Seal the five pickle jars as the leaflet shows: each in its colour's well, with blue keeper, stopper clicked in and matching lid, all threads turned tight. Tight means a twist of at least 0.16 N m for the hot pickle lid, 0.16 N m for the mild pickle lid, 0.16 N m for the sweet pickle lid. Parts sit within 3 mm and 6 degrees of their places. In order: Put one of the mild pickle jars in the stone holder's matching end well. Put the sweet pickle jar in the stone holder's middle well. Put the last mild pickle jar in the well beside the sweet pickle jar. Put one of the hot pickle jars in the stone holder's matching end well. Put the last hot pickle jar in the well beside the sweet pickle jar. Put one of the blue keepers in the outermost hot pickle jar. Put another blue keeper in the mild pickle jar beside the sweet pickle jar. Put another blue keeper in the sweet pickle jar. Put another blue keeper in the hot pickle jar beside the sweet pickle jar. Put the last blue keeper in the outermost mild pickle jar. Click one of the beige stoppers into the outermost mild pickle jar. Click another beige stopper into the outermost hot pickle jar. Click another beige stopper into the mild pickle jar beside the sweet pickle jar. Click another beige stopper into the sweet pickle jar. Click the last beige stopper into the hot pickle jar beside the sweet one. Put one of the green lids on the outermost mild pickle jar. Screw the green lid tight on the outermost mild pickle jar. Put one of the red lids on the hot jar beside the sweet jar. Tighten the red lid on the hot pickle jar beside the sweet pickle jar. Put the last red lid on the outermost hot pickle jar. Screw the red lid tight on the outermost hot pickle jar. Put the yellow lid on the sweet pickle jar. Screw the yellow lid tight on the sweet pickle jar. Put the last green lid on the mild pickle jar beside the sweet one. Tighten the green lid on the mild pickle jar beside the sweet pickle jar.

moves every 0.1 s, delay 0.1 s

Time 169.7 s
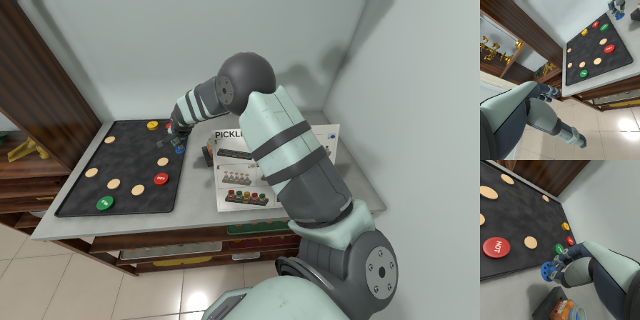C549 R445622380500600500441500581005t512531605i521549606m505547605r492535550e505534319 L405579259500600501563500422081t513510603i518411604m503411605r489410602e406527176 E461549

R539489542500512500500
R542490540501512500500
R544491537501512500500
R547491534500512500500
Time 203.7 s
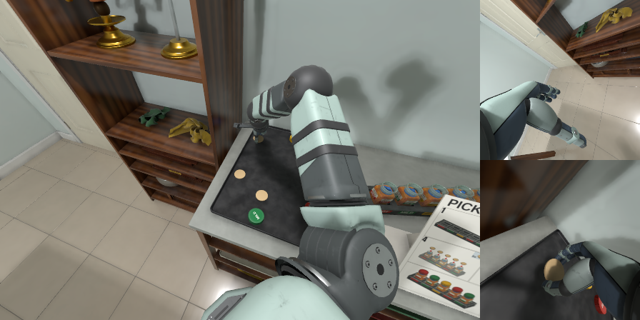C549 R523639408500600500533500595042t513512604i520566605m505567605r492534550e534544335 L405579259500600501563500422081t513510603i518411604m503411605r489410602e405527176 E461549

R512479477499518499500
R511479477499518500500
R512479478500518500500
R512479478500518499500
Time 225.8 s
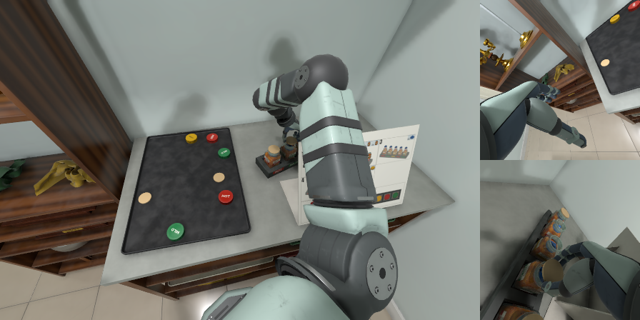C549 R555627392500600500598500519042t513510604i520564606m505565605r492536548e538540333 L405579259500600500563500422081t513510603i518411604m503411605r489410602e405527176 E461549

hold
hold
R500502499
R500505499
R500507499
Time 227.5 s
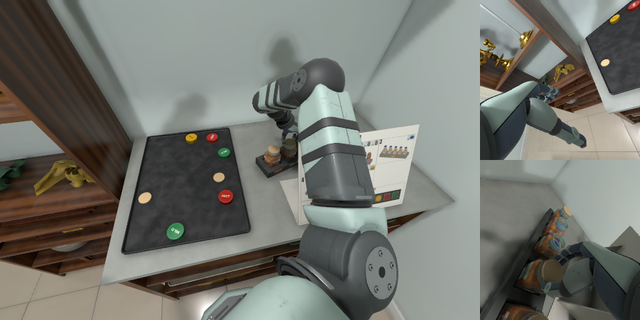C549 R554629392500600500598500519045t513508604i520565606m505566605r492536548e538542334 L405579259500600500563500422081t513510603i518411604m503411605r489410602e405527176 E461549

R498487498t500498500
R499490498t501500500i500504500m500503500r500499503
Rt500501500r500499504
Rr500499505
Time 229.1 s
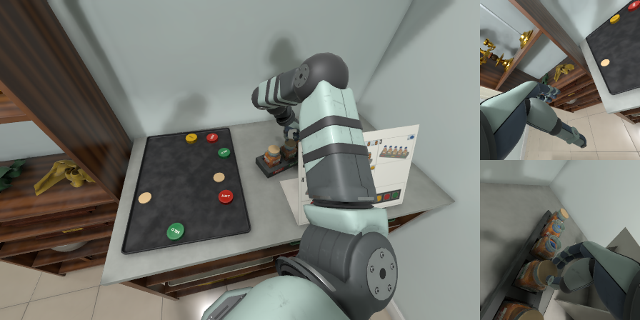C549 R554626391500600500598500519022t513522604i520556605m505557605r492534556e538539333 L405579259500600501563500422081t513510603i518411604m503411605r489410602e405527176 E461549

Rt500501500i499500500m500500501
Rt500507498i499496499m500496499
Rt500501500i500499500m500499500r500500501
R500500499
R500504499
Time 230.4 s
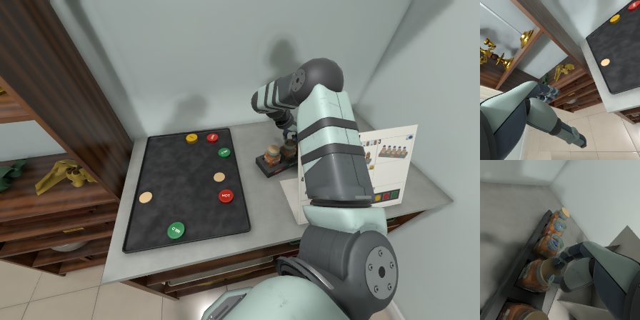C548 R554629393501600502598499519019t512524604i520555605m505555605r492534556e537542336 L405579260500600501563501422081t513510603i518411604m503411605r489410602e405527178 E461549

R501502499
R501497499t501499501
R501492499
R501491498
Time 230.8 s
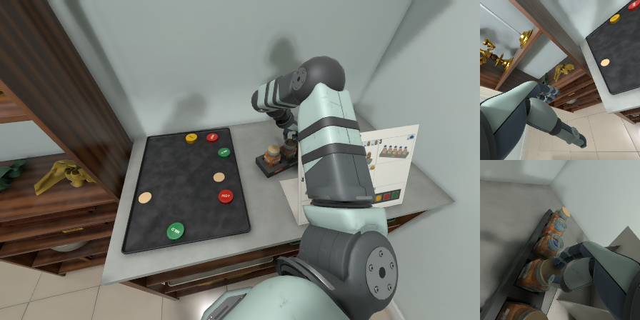C549 R554628392500600500598500519019t512524604i520555605m505555605r492534556e537541334 L405579259500600500563500422081t513510603i518411604m503411605r489410602e405527176 E461549

R500493497
R500497498t499500500
hold
hold
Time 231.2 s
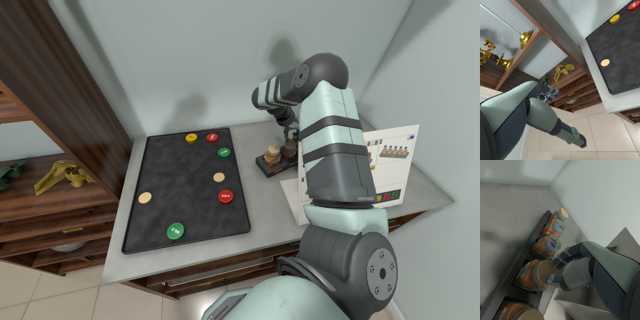C549 R554626391500600500598500519020t513523605i520555606m505556605r492534556e538539333 L405579259500600501563500422081t513510603i518411604m503411605r489410602e405527176 E461549

hold
R499489499t500499500i500501500m500501500
R496479499500499500500t500496500i500504500m500504500
R481479500500495500500t500492500i500508500m500508500
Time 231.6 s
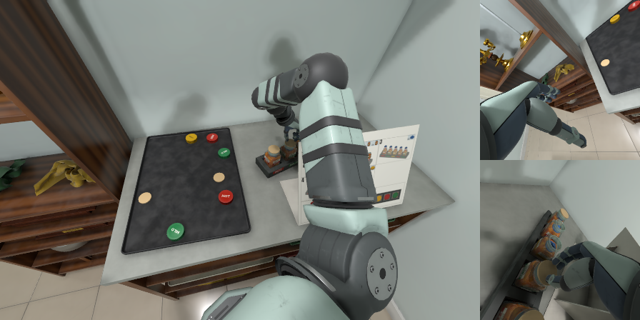C549 R554625391500600500598500519020t512523605i520555606m505556605r492534556e537538332 L405579259500600500563500422081t513510603i518411604m503411605r489410602e405527176 E461549

R465486500500490500500t500490500i500510500m500510500
R452493501500487500500t500489500i500511500m500511500
R447498502500485500500t500488500i500511500m500511500
R447502500500484500500t500490500i500510500m500510500
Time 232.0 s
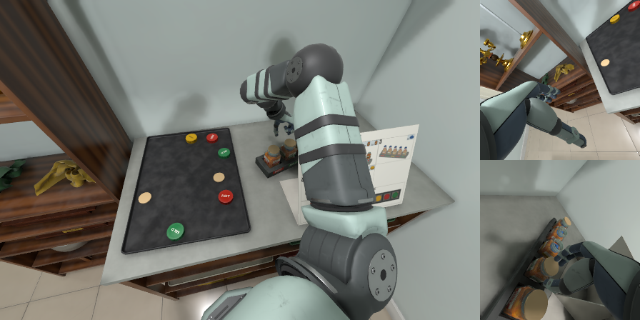C549 R541618392500600500595500531040t512513605i520566606m505566606r492534556e531535330 L405579259500600501563500422081t513510603i518411604m503411605r489410602e405527176 E461549

R448504496500483500500m500506500
R450508489500484501500
R451512484500484501500
R454516480500484500500
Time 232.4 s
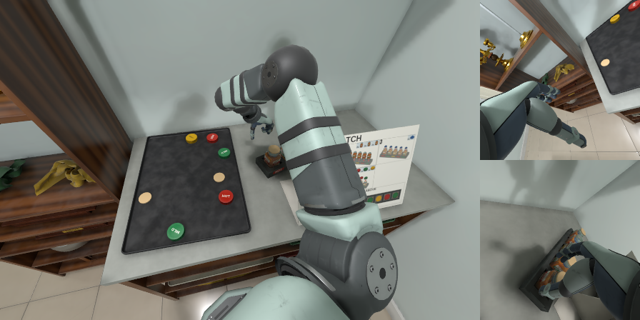C549 R519620391500600500585500552059t512504605i520576606m505575606r492534556e521535327 L405579259500600500563500422081t513510603i518411604m503411605r489410602e405527176 E461549

R455518477501483500500
R458520474501483501500
R461521471500484501500
R463523469499484500500
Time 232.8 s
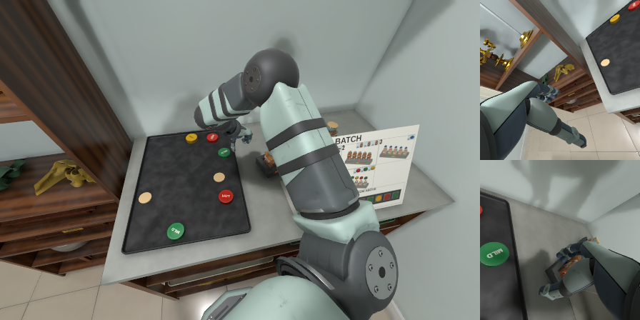C549 R500628382500600501570499571060t512503605i520576606m505575606r492534556e513535325 L405579259500600501563500422081t513510603i518411604m503411605r489410602e406527176 E461549

R465523470500484500500
R469521472500486501500
R475518475500488501500
R482514481500491500500
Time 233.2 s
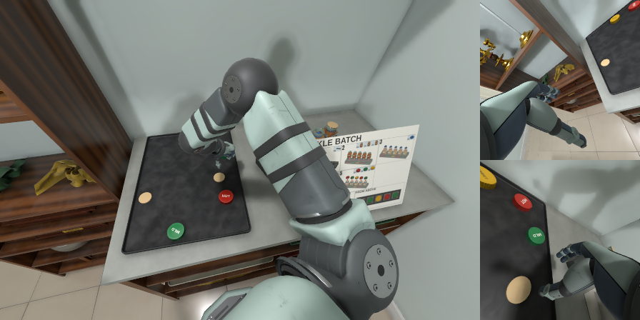C549 R485637370500600500553500585060t512503605i520576606m505575606r492534556e505538322 L405579259500600501563500422081t513510603i518411604m503411605r489410602e406527176 E461549

R488509487500494500500e492507499
R494504493
R499501498500499501500
hold
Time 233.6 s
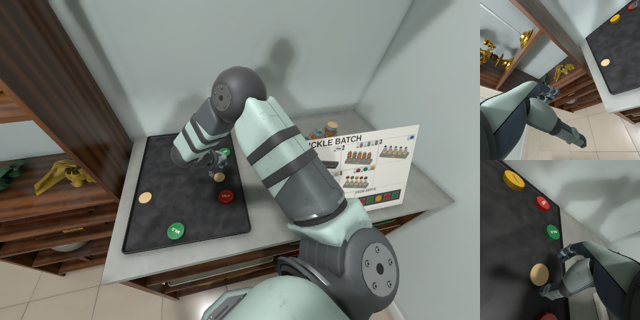C549 R479642364500600500545500589060t512503605i520576606m505575606r492534556e501540321 L405579259500600501563500422081t513510603i518411604m503411605r489410602e406527176 E461549

hold
R502499500500500500500
hold
R501504500
R501513500
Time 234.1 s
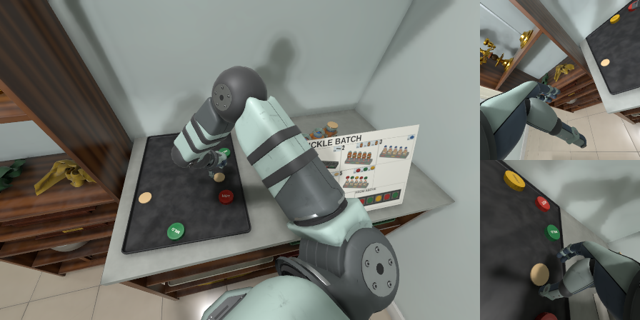C549 R479642364500600500544500590060t512503605i520576606m505575606r492534556e501540321 L405579259500600501563500422081t513510603i518411604m503411605r489410602e406527176 E461549

R501522500
R501526500
R501523500
R502517499
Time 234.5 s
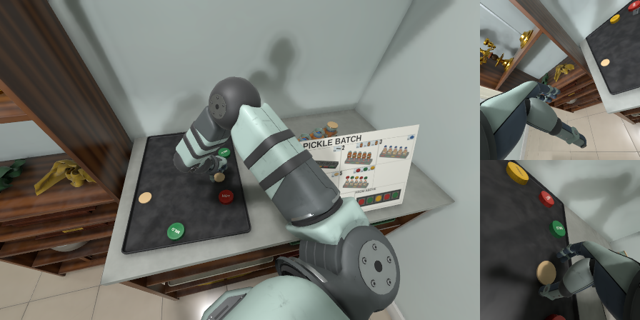C549 R479649365500600500544500590060t512503605i520576606m505575606r492534556e499546323 L405579259500600501563500422081t513510603i518411604m503411605r489410602e406527176 E461549

R502510499
R501505499
R501502500
hold
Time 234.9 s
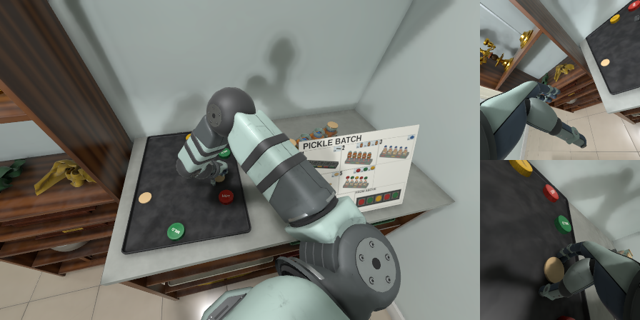C549 R479655364500600500544500590060t512503605i520576606m505575606r492534556e497550323 L405579259500600501563500422081t513510603i518411604m503411605r489410602e406527176 E461549

hold
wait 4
R502499500
hold
hold
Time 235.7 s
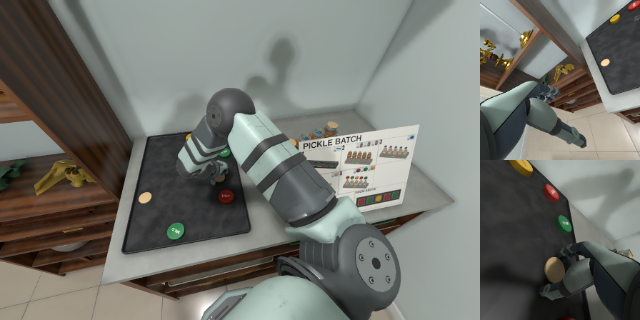C549 R479655365500600500544500590060t512503605i520576606m505575606r492534556e497550324 L405579259500600501563500422081t513510603i518411604m503411605r489410602e406527176 E461549

hold
Rt500501500i500498500m500497500
Rt500502500i500496500m500495500
hold
Rt500503500i500496500m500495500
Ri500496500m500495500
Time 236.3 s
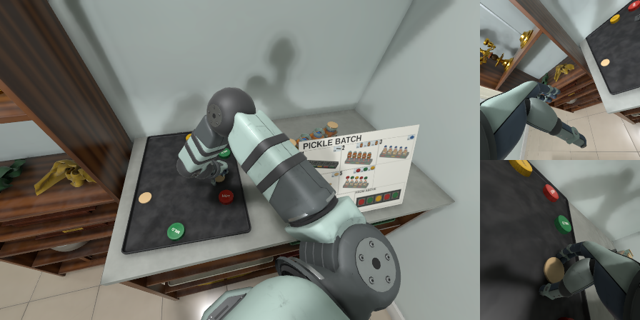C549 R479655365500600500544500590054t512505605i520572606m505571606r492534556e497550324 L405579259500600501563500422081t513510603i518411604m503411605r489410602e406527176 E461549

Rt500502500i500496500m500495500
Rt500503500i500496500m500495500
Ri500495500m500494500
Rt500503500i500495500m500494500
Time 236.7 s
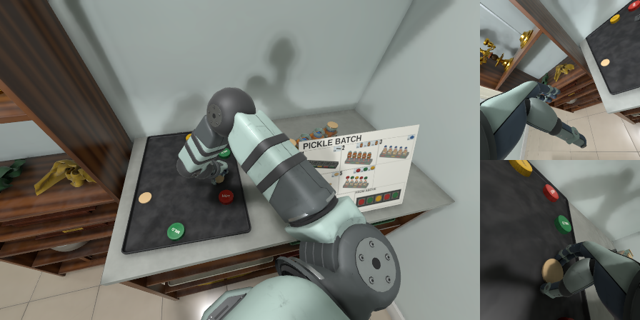C549 R479655365500600500544500590046t512507605i520567606m505565606r492534556e497550324 L405579259500600501563500422081t513510603i518411604m503411605r489410602e406527176 E461549

Rt500498500i500495500m500499500
Ri500494500
Ri500494499
Rt501502500i500499500m500497499
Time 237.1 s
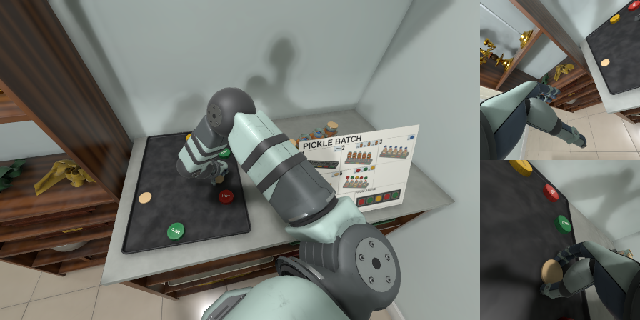C549 R479655365500600500544500590044t512505605i520562606m505563606r492534556e497550324 L405579259500600501563500422081t513510603i518411604m503411605r489410602e406527176 E461549

Rt501508500i500499500m500495499r500500498
R501496499t501509500i500499500m500495499
R501490499i500497499m500496499r500500497
R504482502500501500500t500508499i499495499m500495499
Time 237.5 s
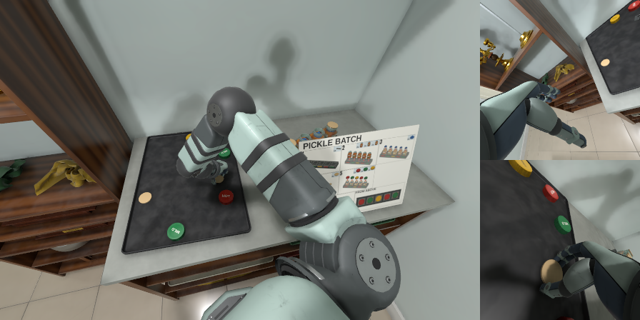C549 R479654365500600500544500590042t513507605i520562606m505561605r492534554e498550323 L405579259500600501563500422081t513510603i518411604m503411605r489410602e406527176 E461549

R510474507500503500500i499496499r500500498
R519469515500506500500r500500498
R529469524500510500500r500500498
R535470529500512500500t500505500i500498500m500497499r500500498
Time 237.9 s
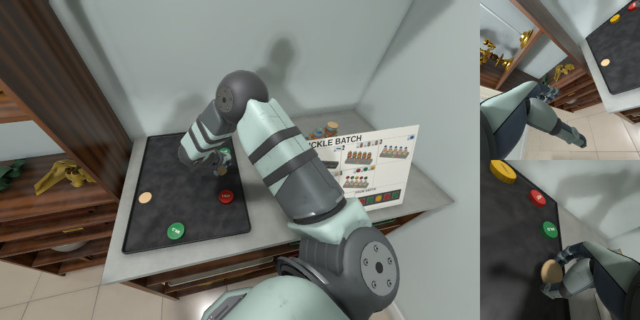C549 R484643369500600500550500587042t513507604i520561605m505561605r492534551e502542323 L405579259500600501563500422081t513510603i518411604m503411605r489410602e406527176 E461549

R538470532500513500500r500501499
R539470531500514500500t500506500r500501499
R539471529500514500500
R541472528500514500500
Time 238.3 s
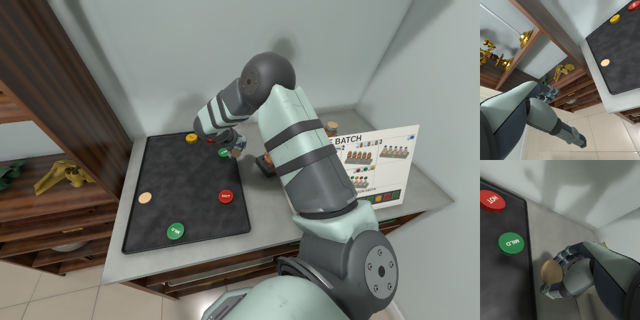C549 R500631382500600500566500576042t513506604i520561606m505561605r492535550e513536325 L405579259500600501563500422081t513510603i518411604m503411605r489410602e405527176 E461549

R544475526500513499500
R548477523500513499500
R550481520500513500500
R552483517501514500500
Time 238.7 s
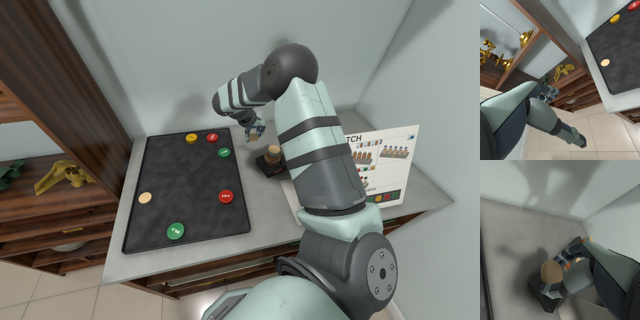C549 R518621392500600500579500562042t513506604i520561606m505561605r492535550e521534327 L405579259500600501563500422081t513510603i518411604m503411605r489410602e405527176 E461549

R554486514501514500500
R555489511500513500500
R555491509500513500500
R556494507500514499500
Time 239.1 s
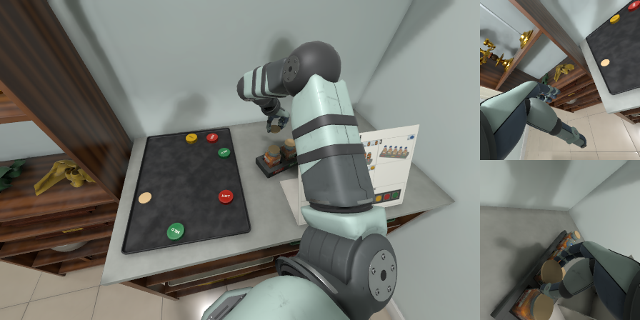C549 R541616398500600500589500545042t513506604i520561606m505561605r492535550e531534329 L405579259500600501563500422081t513510603i518411604m503411605r489410602e405527176 E461549

R557496504500514499500
R553498502500512500500
R548498501501511500500
R539499501501509500500
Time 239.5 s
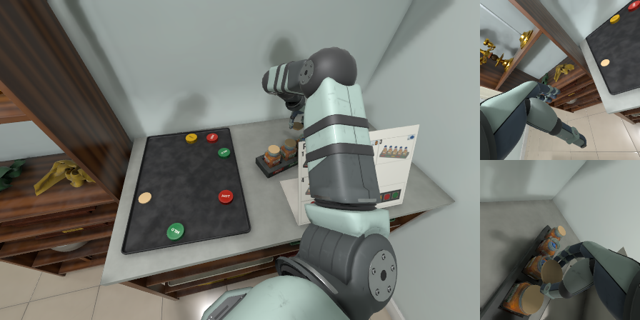C549 R563615400500600500596500528042t513506604i520561606m505561605r492535550e539537331 L405579259500600501563500422081t513510603i518411604m503411605r489410602e405527176 E461549

R528499500500507500500
R516499499500504500500
hold
hold
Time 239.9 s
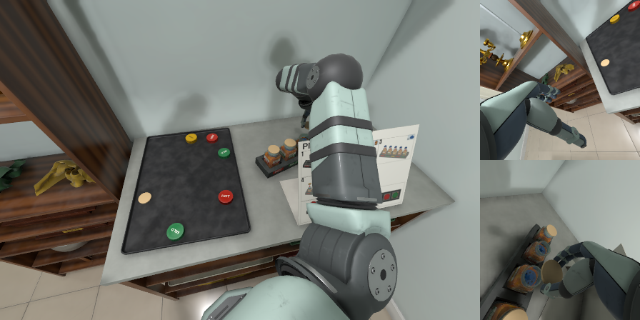C549 R573615400500600500598500519042t513506604i520561606m505561605r492535550e544539333 L405579259500600500563500422081t513510603i518411604m503411605r489410602e405527176 E461549

hold
hold
hold
R499499498
hold
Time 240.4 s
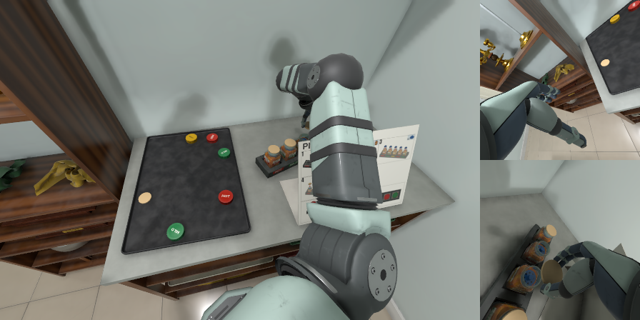C549 R573615400500600500598500520042t513506604i520561606m505561605r492535550e544539333 L405579259500600500563500422081t513510603i518411604m503411605r489410602e405527176 E461549

hold
hold
R501511500
R501522502
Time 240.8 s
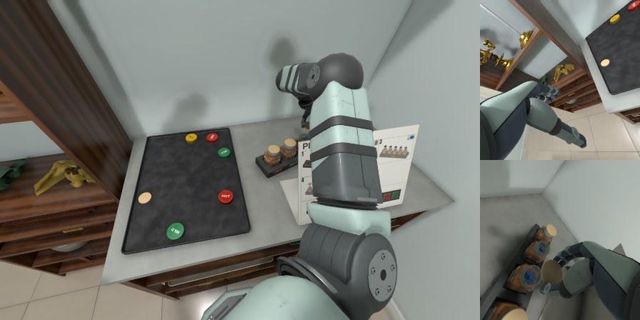C549 R573615400500600500598500520042t513506604i520561606m505561605r492535550e544539333 L405579259500600500563500422081t513510603i518411604m503411605r489410602e405527176 E461549

R501529502
R501526501
R501517499
R500506499
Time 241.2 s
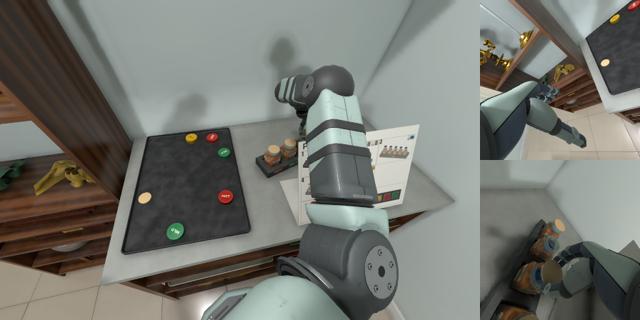C549 R573626401500600500598500520042t513506604i520561606m505561605r492535550e544545336 L405579259500600500563500422081t513510603i518411604m503411605r489410602e405527176 E461549

hold
hold
hold
hold
R500502499
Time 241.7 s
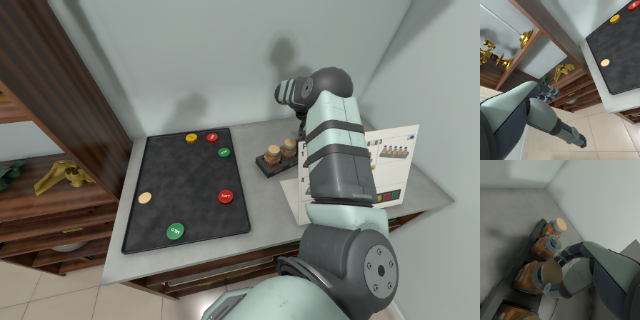C549 R573627401500600500598500520042t513506604i520561606m505561605r492535550e544546336 L405579259500600501563500422081t513510603i518411604m503411605r489410602e405527176 E461549

R501506499
R501508499
R500507499
hold
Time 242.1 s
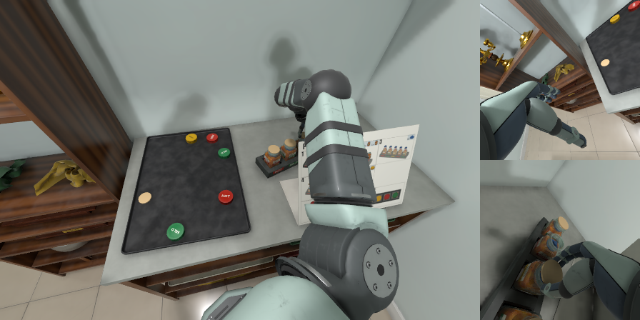C549 R573629401500600500598500520042t513506604i520561606m505561605r492535550e544548337 L405579259500600500563500422081t513510603i518411604m503411605r489410602e405527176 E461549

hold
hold
R500500498t500503500i500499499m500498499
Rt500499500i500499500m500499500
Ri500501500m500501500
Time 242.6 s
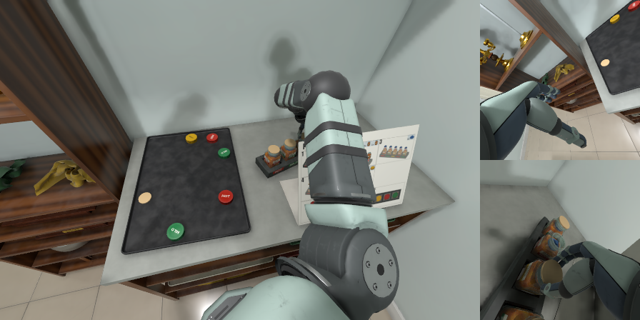C549 R573630401500600500598500520042t512506604i520561605m505561605r492535550e544548337 L405579259500600500563500422081t513510603i518411604m503411605r489410602e405527176 E461549

R500498499
R500496499t500499500i500502500m500502500
R500493499i500502500
R497488498t500496500i500504500m500504500
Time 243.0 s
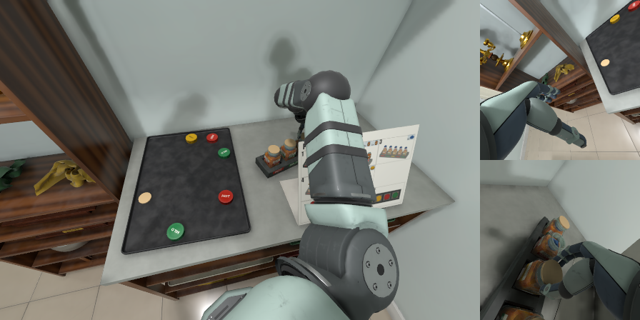C549 R573630401500600500598500520045t512505604i520563606m505562605r492535550e544548337 L405579259500600500563500422081t513510603i518411604m503411605r489410602e405527176 E461549

R495485498t500498500i500506500m500506500r500499502
R496489498t501500500i500507500m500507500r500499504
R498495498t500503500r500499505
Rt500504500i500502500
